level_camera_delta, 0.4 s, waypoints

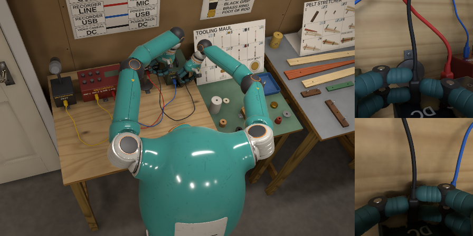R 135 1265 1112, -34 93 -14, -85 -37 -38, 6, tips 0 -13 129, 12 9 130, -12 10 130. L -4 1167 1065, -34 93 -14, -91 -36 -22, 6, tips 0 14 129, 12 -10 131, -12 -10 130. Base. Camera 1300, 7 82 57, 100 -8 0

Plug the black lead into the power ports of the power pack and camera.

R500501501500500500513t500493500i500510500m500509500 L500500500500500500511t500507501i500491500m500491500 B500500500
